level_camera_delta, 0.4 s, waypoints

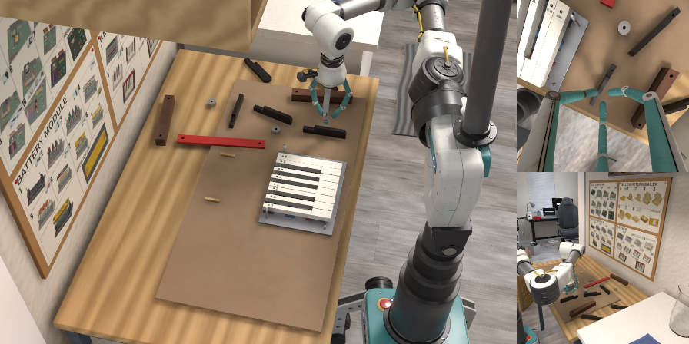R 175 1431 1393, 1 100 0, 23 0 97, 23, tips 0 -18 199, 16 9 198, -15 9 199. Base. Camera 1513, -1 77 64, 100 1 0

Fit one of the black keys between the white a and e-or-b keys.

R500504500500500500503t500499501i501500501m499501501 B500500500
